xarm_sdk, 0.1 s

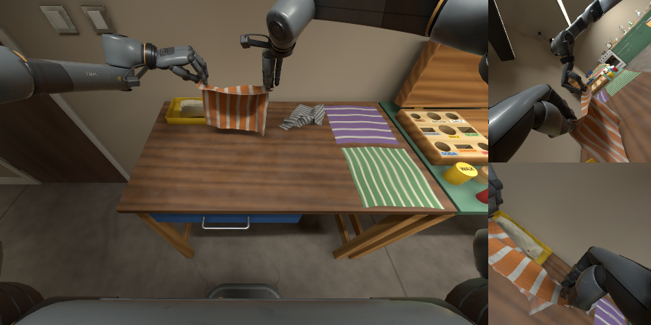R 689 -74 1106, 0 -1 -100, 100 0 0, 0, tips 17 33 122, 23 46 123, 6 46 124, -13 48 121. L 690 131 1113, 23 -55 -81, -6 82 -57, 0, tips 14 -43 124, 24 -50 124, 6 -50 126, -13 -48 121. Base. Head 0 52. Camera 125 0 1416, 62 0 -79, 0 -100 0
right.set_servo_cartesian([689.2, -73.7, 1105.8, 179.8, 0.8, 90.2])
right.set_gripper_position(0)
right.move_thumb(17.2, 32.6, 122.5)
right.move_index(23.4, 46.0, 123.4)
right.move_middle(5.6, 46.0, 124.2)
right.move_ring(-12.6, 47.6, 120.6)
left.set_servo_cartesian([690.2, 131.5, 1113.0, -144.6, 8.7, -169.4])
left.set_gripper_position(0)
left.move_thumb(14.1, -42.6, 123.7)
left.move_index(23.7, -49.8, 124.2)
left.move_middle(5.6, -50.0, 125.7)
left.move_ring(-12.6, -47.5, 120.7)
base.move(0.0, 0.0, 0.0)
head.move(0.1, 52.0)

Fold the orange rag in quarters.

right.set_servo_cartesian([689.8, -73.3, 1105.6, 179.7, 0.8, 90.2])
right.move_thumb(20.1, 58.4, 112.2)
right.move_index(22.4, 32.4, 116.5)
right.move_middle(5.6, 39.5, 119.8)
right.move_ring(-12.7, 48.1, 120.8)
left.set_servo_cartesian([690.6, 131.8, 1112.1, -144.6, 8.6, -169.3])
left.set_gripper_position(4)
left.move_thumb(20.4, -71.7, 110.0)
left.move_index(23.0, -34.7, 116.4)
left.move_middle(5.6, -38.2, 119.2)
left.move_ring(-13.1, -47.9, 120.5)
base.move(0.2, 0.0, 0.0)
head.move(0.2, 51.9)
